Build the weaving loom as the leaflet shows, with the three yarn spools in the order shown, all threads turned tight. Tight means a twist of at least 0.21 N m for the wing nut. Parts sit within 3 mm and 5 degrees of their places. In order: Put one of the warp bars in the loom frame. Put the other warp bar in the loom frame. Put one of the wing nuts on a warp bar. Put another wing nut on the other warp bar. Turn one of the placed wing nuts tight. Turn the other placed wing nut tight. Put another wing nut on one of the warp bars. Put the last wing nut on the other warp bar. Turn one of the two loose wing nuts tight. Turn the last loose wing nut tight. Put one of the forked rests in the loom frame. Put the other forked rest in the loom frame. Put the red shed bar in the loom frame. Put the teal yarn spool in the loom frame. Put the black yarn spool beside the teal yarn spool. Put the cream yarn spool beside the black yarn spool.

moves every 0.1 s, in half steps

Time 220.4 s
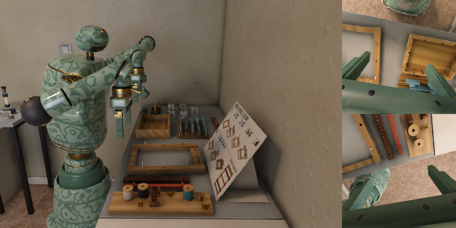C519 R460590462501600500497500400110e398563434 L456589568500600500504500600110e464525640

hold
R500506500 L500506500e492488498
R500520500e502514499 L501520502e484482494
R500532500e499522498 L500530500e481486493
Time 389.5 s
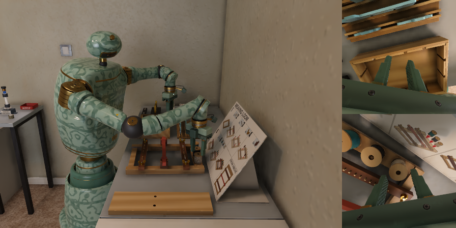C519 R530633503500600500573500432046e464594479 L498623612500600500456500410030e481573683

R432450418501514502500
R422472406501516502500e435494401
R418488401499518503500e424498406
R418492401499520503500e419496412
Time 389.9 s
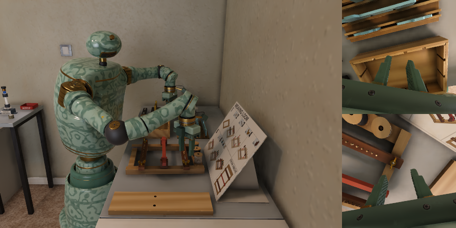C519 R515626484501600500565499424046e451592459 L498623612500600499456500410030e481573683

R418492401501518502500
R420492404501518502500
R428492411501516502500
R439494428499514503500
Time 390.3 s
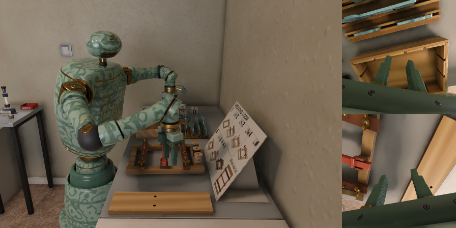C519 R499624464501600500554500416046e432590443 L498623612500600499456500410030e481573683

R460496454498508501500
R484498479500504500500
hold
hold
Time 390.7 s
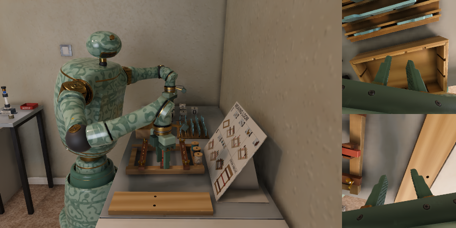C519 R494623458501600500551500414046e427589440 L498623612500600500456500410030e481573683

hold
hold
hold
hold
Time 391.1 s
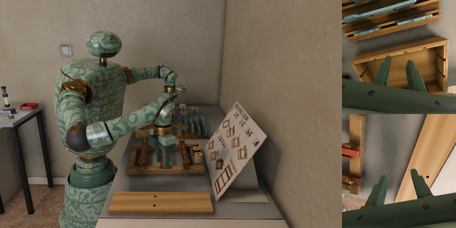C519 R494623458501600500551500414046e427589440 L498623612500600500456500410030e481573683

hold
hold
hold
hold
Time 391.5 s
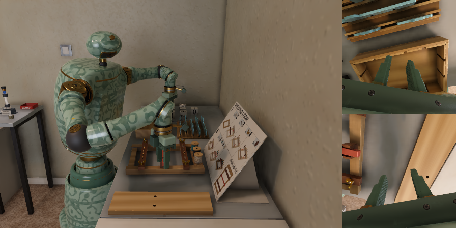C519 R494623458501600500551500414046e427589440 L498623612500600500456500410030e481573683

done
